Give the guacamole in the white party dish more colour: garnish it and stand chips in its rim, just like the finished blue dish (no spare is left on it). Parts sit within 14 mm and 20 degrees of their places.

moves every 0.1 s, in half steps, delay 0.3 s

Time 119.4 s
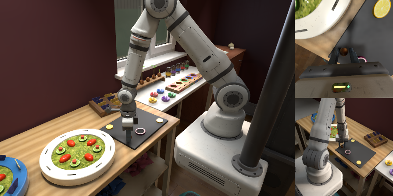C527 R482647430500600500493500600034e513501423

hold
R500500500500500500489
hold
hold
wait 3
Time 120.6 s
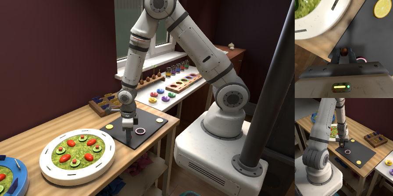C527 R482646430500600500493500600026e513500423

R437452464
R417462453
R409476447
R407486446
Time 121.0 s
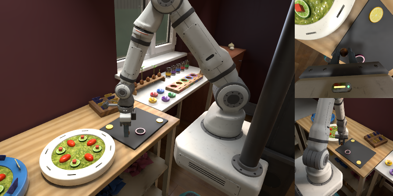C527 R477637427500600500493500600026e518496419

R407494446
R407500446
R406504447
R412504450
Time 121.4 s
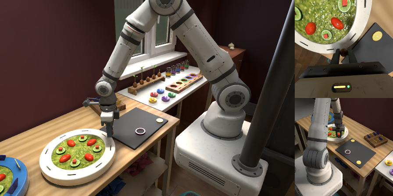C527 R458632416500600500493500600026e512500412

R426506456
R447510468
R466512481
R481510490
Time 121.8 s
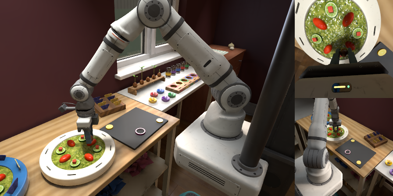C527 R439633405500600500493500600026e503509407

hold
hold
hold
hold
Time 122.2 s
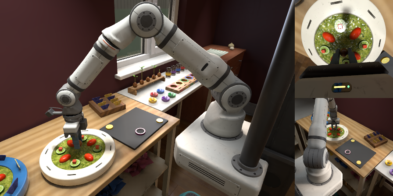C527 R433635401500600500493500600026e500513405

R500508500
R500516503
R500522503
R500520500
R500514500
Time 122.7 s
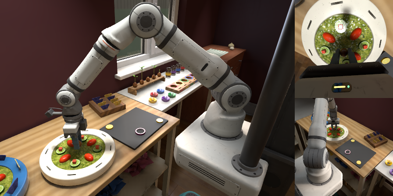C527 R433636401500600500493500600026e500514405

R500508500
hold
hold
hold
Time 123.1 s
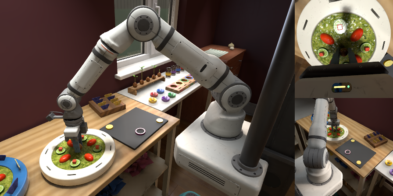C527 R432640401500600500493500600026e498516405

R501500499500500500534
hold
hold
hold
hold
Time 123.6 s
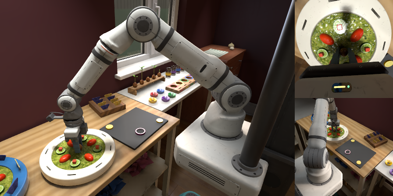C527 R432640402500600500493500600029e498516405

hold
R500494500
R500486500
R500472500
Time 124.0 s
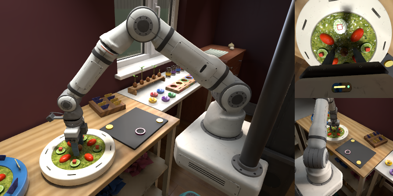C527 R433640401500600500493500600060e498516405

R500460500
R513458510
R539466526
R564476546500500497500
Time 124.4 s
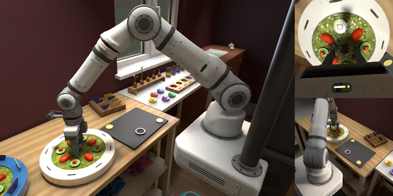C527 R433636401500600500493500600060e500513405

R583486558
R594494564500500497500
R600498567500500497500
R598500568
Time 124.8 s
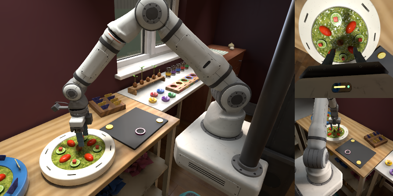C527 R440630407500600500493500600060e506507408

R598502568500500497500
R597502567
R597504567501500496500
R597512567
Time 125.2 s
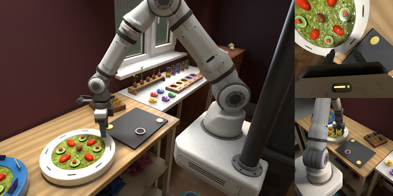C527 R462630422502600500493500600060e517496417

R596520565
R586528558500500497500
R567538546
R541542529
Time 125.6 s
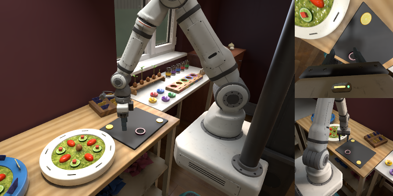C527 R482632436504600500493500600060e524492426

R520536514501500499500
R507524504
R503510500501500499500
R500502500
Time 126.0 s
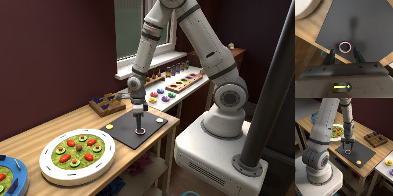C527 R495640445505600500493501600060e522495433

hold
hold
R499510501
R500522503
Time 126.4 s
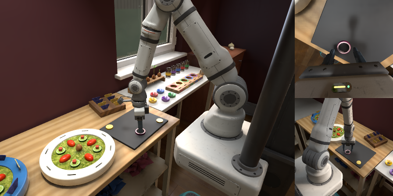C527 R495642445505600500493500600060e521496433

R501526501
R501524499
R500518500
R500512500
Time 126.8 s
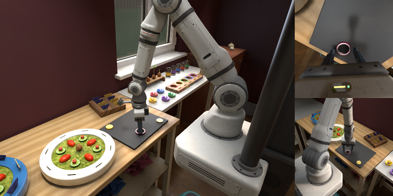C527 R495645445505600500493500600060e518498434

R500506500
hold
hold
hold
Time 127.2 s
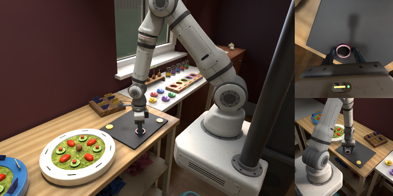C527 R495648445505600500493500600060e516501435

R500498500500500500490
hold
R500500500
hold
R500494500
R500484500
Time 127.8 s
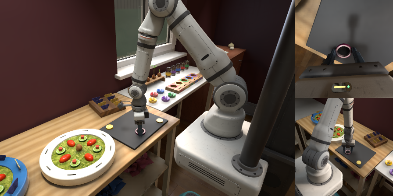C527 R495648445505600500493500600051e516500435

R497468497
R490454493
R471444481
R450438465
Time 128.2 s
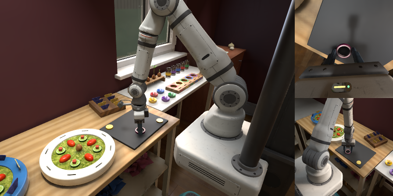C527 R495645445505600500493500600050e519498434

R431446453
R420462444
R414478442
R413488440
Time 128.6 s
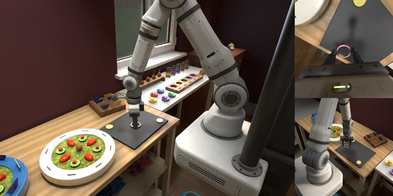C527 R486633438505600501493500600050e524492426

R413492440
R413496440
R412498439
R412498439
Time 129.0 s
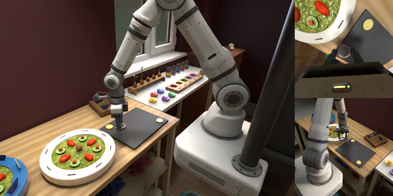C527 R468629426506600501493500600050e518495418

R413500438
R414500439
R420504444
R431506453
